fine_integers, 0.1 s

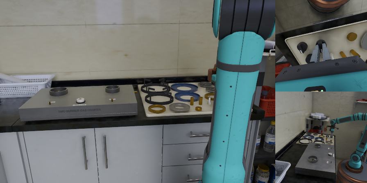R 449 -189 52, 0 0 -100, 1 100 0, 11. Camera -461 302 402, 95 -9 -30, -10 -99 -2
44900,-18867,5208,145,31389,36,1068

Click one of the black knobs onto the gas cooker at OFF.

44889,-13149,8821,153,31392,57,22
